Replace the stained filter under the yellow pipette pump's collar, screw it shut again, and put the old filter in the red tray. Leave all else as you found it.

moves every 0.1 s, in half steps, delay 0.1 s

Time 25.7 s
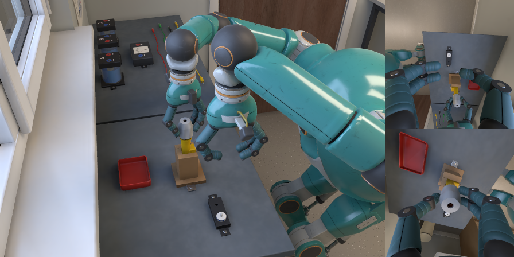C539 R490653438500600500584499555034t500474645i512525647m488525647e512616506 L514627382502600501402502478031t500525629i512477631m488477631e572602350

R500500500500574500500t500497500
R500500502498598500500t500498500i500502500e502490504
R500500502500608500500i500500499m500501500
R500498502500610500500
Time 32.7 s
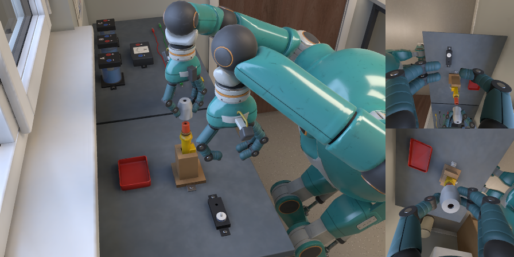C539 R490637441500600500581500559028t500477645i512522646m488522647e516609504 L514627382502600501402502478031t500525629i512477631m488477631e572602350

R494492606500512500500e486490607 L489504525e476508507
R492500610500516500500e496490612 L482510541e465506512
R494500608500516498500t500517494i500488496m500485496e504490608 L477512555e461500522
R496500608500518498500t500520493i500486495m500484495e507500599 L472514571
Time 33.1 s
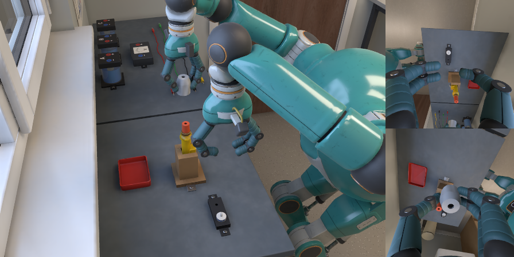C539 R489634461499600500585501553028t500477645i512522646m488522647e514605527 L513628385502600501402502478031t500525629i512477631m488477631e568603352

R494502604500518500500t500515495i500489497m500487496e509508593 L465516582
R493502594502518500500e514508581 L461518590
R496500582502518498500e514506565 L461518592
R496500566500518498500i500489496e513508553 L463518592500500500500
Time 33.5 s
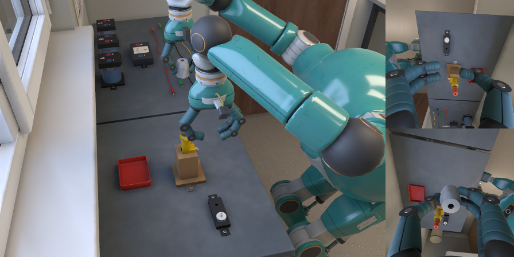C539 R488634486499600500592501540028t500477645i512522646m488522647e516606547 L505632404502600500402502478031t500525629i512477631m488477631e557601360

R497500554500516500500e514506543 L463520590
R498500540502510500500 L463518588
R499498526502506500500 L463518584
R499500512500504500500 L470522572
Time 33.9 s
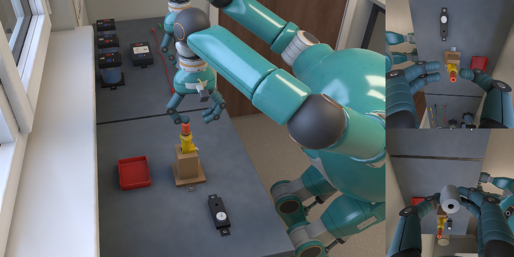C539 R487634498500600500596500529028t500477645i512522646m488522647e519607557 L497636424503600500402503478031t500525629i512477631m488477631e546599374

L475526561
L482530543
L488534527
L495530512
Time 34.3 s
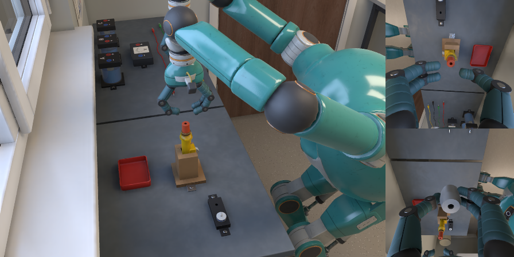C539 R487634499500600500596500528028t500477645i512522646m488522647e519607558 L491641437503600500402503478031t500525629i512477631m488477631e539600384

L498522504
L500512500
hold
hold
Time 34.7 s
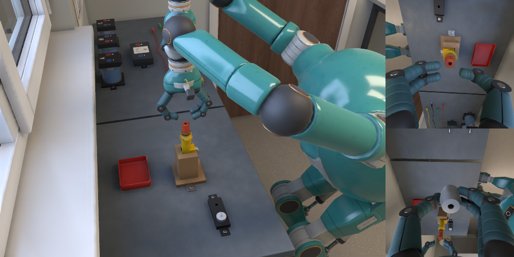C539 R487634499500600500596500528028t500477645i512522646m488522647e519607558 L490646439502600500402502478031t500525629i512477631m488477631e538602384

L500506496
L500512494
L500516494
L502516496
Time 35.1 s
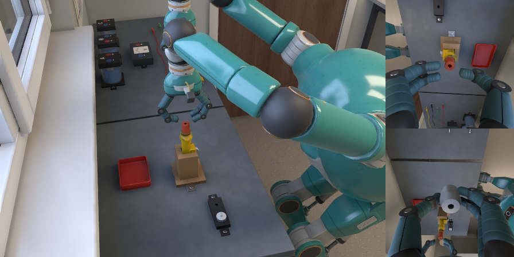C539 R487634499500600500596500528028t500477645i512522646m488522647e519607558 L490648438502600500402502478031t500525629i512477631m488477631e538602383

L502518496
L500520498
L498518500
L500514500
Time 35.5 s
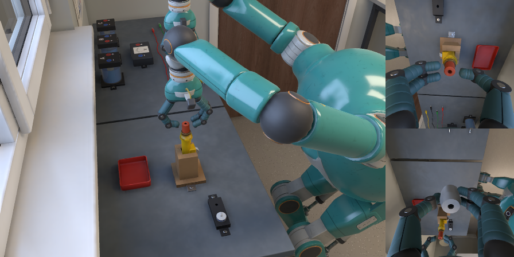C539 R487634499500600500596500528028t500477645i512522646m488522647e519607558 L490652437502600500402502478031t500525629i512477631m488477631e538604382

L502510500
L500506500
L500504500
Le502496500
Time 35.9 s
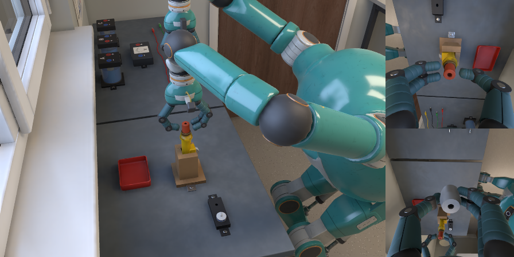C539 R487634499500600500596500528028t500477645i512522646m488522647e519607558 L490654437502600500402502478031t500525629i512477631m488477631e537605381

hold
hold
Lt500496500i500505500m500505500
Lt500495500
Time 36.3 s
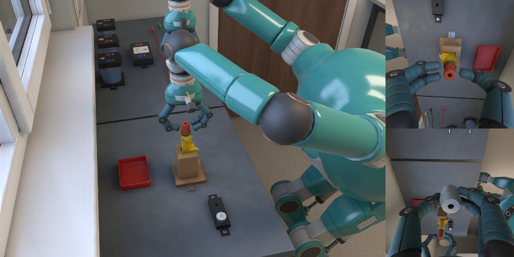C539 R487634499500600500596500528028t500477645i512522646m488522647e519607558 L491654437502600500402502478031t500525629i512477631m488477631e538604381

Li500505500m500505500
Lt500497500i500505500m500505500
Lt500498500i500505500m500505500
Lt500497500i500505500m500505500
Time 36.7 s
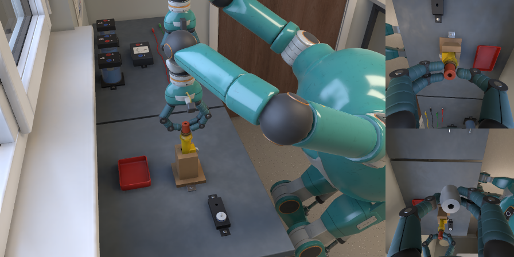C539 R487634499500600500596500528028t500477645i512522646m488522647e519607558 L491654437502600500402502478021t500520629i512482631m488482631e538604381

Lt500496500i500505500m500505500
Lt500496500i500505500m500505500
Lt500501500i500506500m500506500
Lt500499499i500501499m500501499
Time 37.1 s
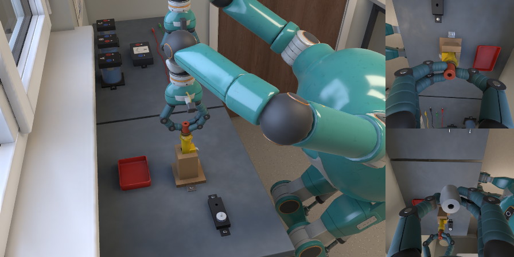C539 R487634499500600500596500528028t500477645i512522646m488522647e519607558 L491654437502600500402502478012t500517630i512488632m488488632e538604381

Lt500496498i500502498m500502498
Lt500495497i500501498m500501498
L500498500t500495498i500503498m500503498
L500486500
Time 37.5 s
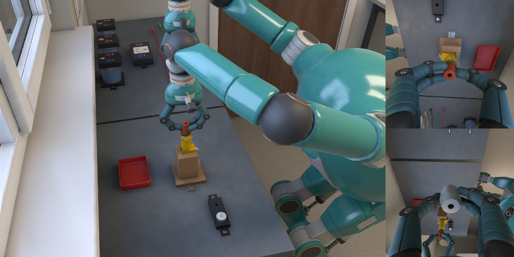C539 R487634499500600500596500528028t500477645i512522646m488522647e519607558 L491654437502600500402502478012t500517629i512488631m488488631e538604381

L502474496i500504498m500504498
L511470481
L520472457
L534482434
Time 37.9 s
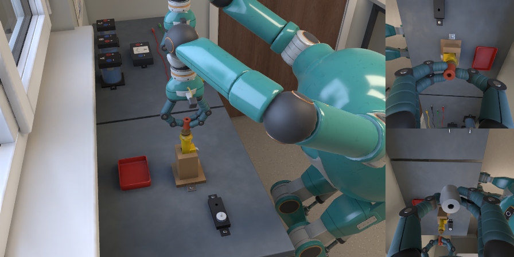C539 R487634499500600500596500528028t500477645i512522646m488522647e519607558 L492649434502600500402502478011t500516629i512488631m488488631e539603380

L543494416
L547506406500500498500e558508421
L547516406
L545532414
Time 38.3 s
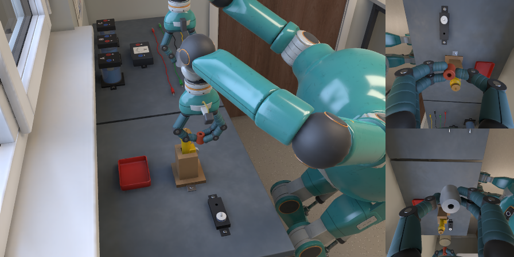C539 R487634499500600500596500528028t500477645i512522646m488522647e519607558 L500648419502600500402502478011t500516629i512488631m488488631e549603366

L540552422
L531570438
L525580451
L518580465
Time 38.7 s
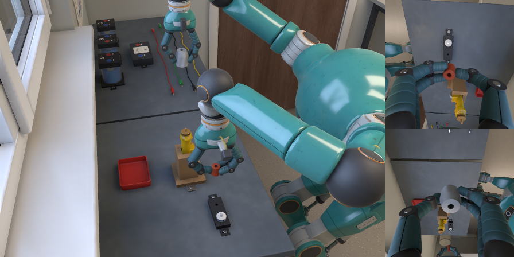C539 R487634499500600500596500528028t500477645i512522646m488522647e519607558 L509660401503600500402503478011t500516629i512488631m488488631e560610351

L513572475e523522475
L509560484
L507550490
L502536494
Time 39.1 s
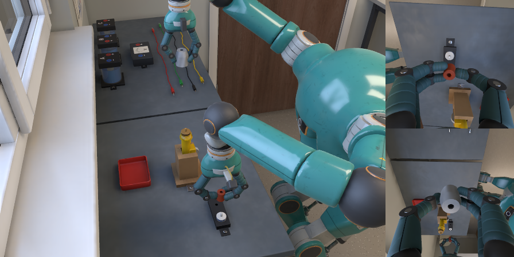C539 R487634499500600500596500528028t500477645i512522646m488522647e519607558 L512675396503600500402503478011t500516629i512488631m488488631e565616346

L500524498
L500512500
hold
hold
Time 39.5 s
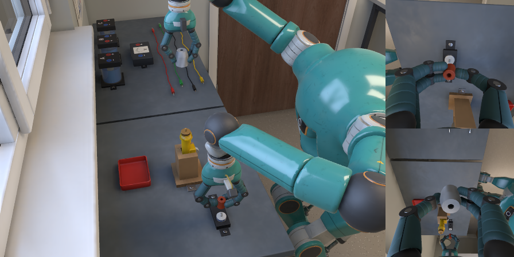C539 R487634499500600500596500528028t500477645i512522646m488522647e519607558 L512680396503600500402503478011t500516629i512488631m488488631e565618345

L500500500
hold
L500504500502500498500
L500510500
L500512500500500496500
L502514502500500494500
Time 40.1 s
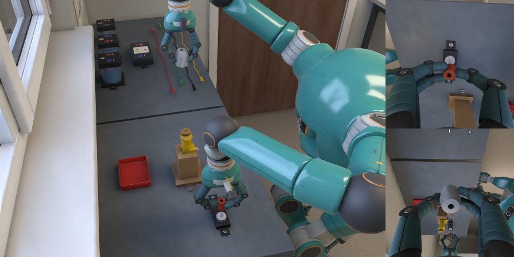C539 R487634499500600500596500528028t500477645i512522646m488522647e519607558 L512681396504600501403504478011t500516629i512488631m488488631e565618345

L502518502500500494500
L502522500500500494500
L500522500
L500518500
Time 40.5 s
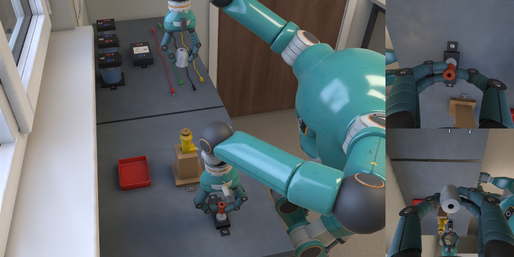C539 R487634499500600500596500528028t500477645i512522646m488522647e519607558 L513685396509600501403509478011t500516629i512488631m488488631e563619346

L500514500
L500512500
L500510500
L500508500
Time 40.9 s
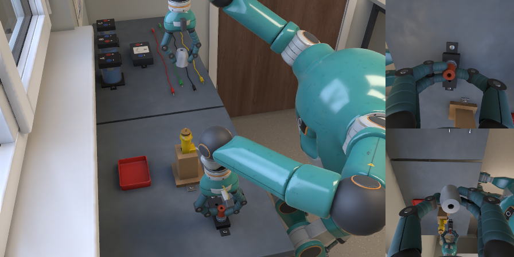C539 R487634499500600500596500528028t500477645i512522646m488522647e519607558 L512688396509600501403509478011t500516629i512488631m488488631e562621345

hold
Lt500497500
hold
hold
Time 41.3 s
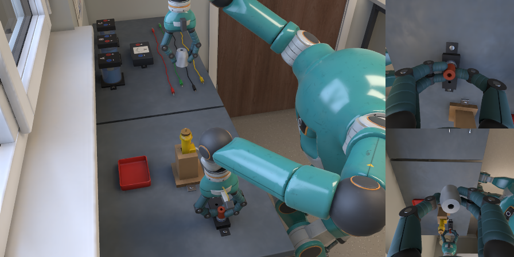C539 R487634499500600500596500528028t500477645i512522646m488522647e519607558 L512689396509600501403509478011t500517630i512488631m488488631e562621345

Lt500498499i500502499m500502499
Lt500500499i500501500m500501500
Lt500501499i500498500m500498500
Lt500503500i500497500m500497500
Lt500504500i500496500m500496500
Lt500508501i500491500m500491500
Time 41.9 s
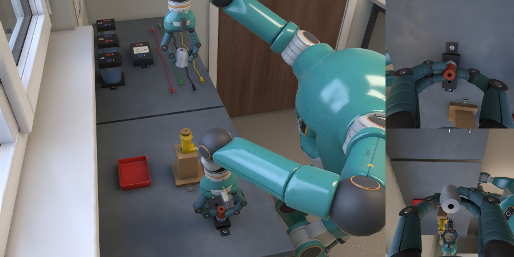C539 R487634499500600500596500528028t500477645i512522646m488522647e519607558 L512689396509600501403509478015t500518629i512487631m488487631e562621345

Lt500505500i500491499m500491499
hold
hold
hold
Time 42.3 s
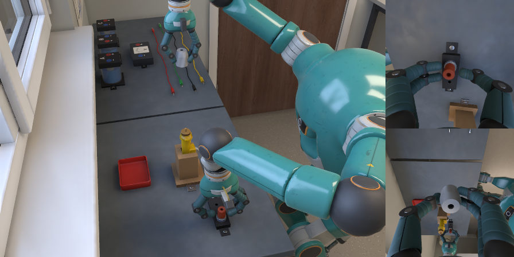C539 R487634499500600500596500528028t500477645i512522646m488522647e519607558 L512689396509600501403509478030t500525630i512478630m488478630e562621345

hold
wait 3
L500494500
L500482500
L500464500
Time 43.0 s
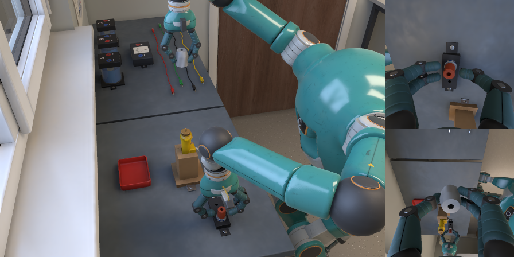C539 R487634499500600500596500528028t500477645i512522646m488522647e519607558 L512688396509600501403509478031t500525630i512477630m488477630e562621345

L500448502e508478504
L498432504500500502500
L496416508
L493406510500500502500
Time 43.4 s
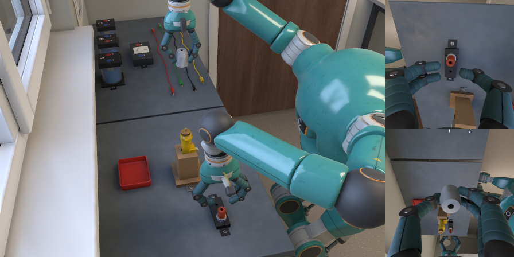C539 R487634499500600500596500528028t500477645i512522646m488522647e519607558 L512675396508600501403508478031t500525630i512477630m488477630e564617346

L493402512
L489406521500500502500
L480412537e474458539
L471432554500500502500
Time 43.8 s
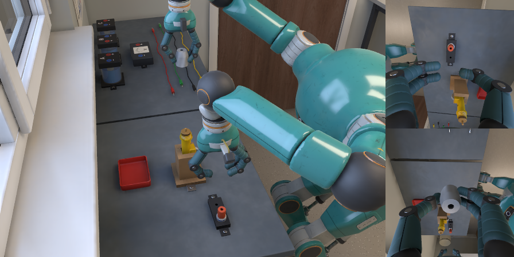C539 R487634499500600500596500528028t500477645i512522646m488522647e519607558 L510655400506600502403506478031t500525630i512477630m488477630e562611350

L462458574
L455484584498500502500
L453496588
L455500588500500504500
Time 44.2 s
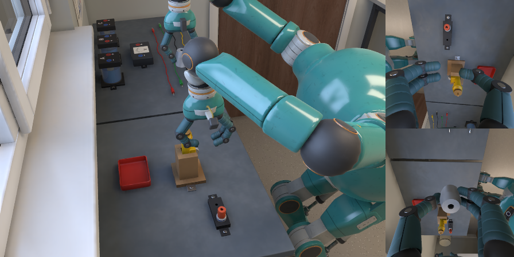C539 R487634499500600500596500528028t500477645i512522646m488522647e519607558 L502647416505600500403505478031t500525630i512477630m488477630e552604362

L457502582e458486568
L462504572
L469510560
L478520543500500502500
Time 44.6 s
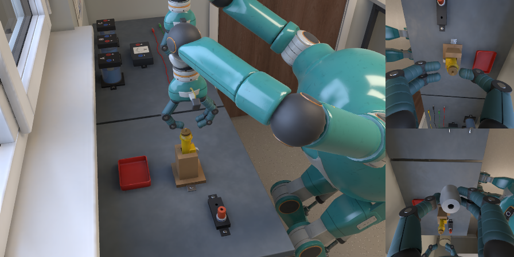C539 R487634499500600500596500528028t500477645i512522646m488522647e519607558 L493647433504600500402504478031t500525630i512477630m488477630e542602377

L487528521
L496530508502500502500
L500530502
L500526500
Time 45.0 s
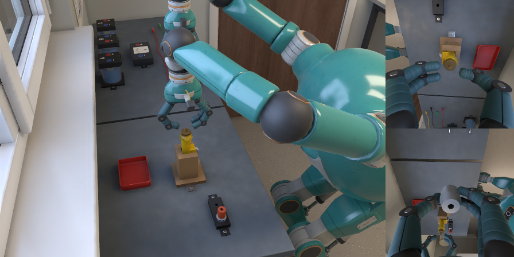C539 R487634499500600500596500528028t500477645i512522646m488522647e519607558 L491653438503600501402503478031t500525630i512477630m488477630e538604382

L500520500
L500514500
L500512500
L500508498
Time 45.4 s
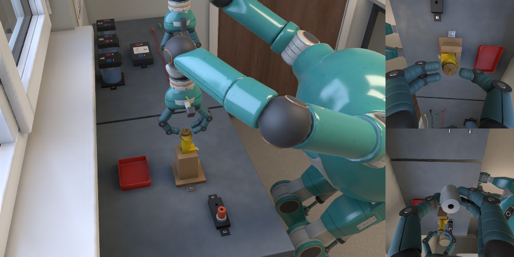C539 R487634499500600500596500528028t500477645i512522646m488522647e519607558 L490657438503600501402503478031t500525630i512477630m488477630e537605381

L500504498
hold
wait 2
Lt500493500i500505500m500505500
hold
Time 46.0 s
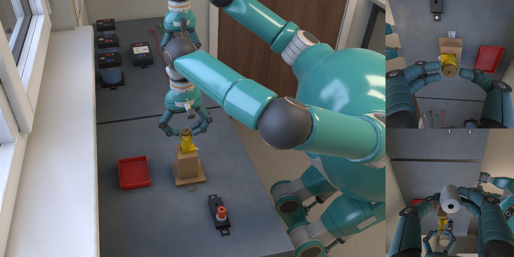C539 R487634499500600500596500528028t500477645i512522646m488522647e519607558 L490658437503600501402503478031t500525630i512477630m488477630e537606380

Li500505500
Li500505500m500505500
Lt500498500i500505500m500505500
Lt500503500i500505500m500505500
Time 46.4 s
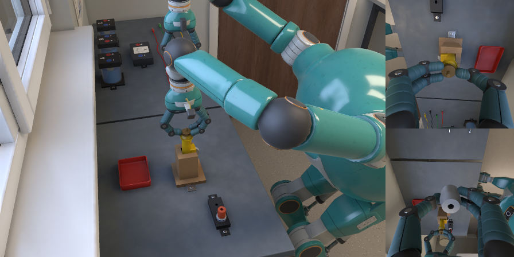C539 R487634499500600500596500528028t500477645i512522646m488522647e519607558 L490658437503600501402503478018t500518630i512483630m488483630e537606380

Lt500501499i500500499m500500499
Lt500498498i500501499m500500499
Lt500494497i500501499m500501499
Li500502499
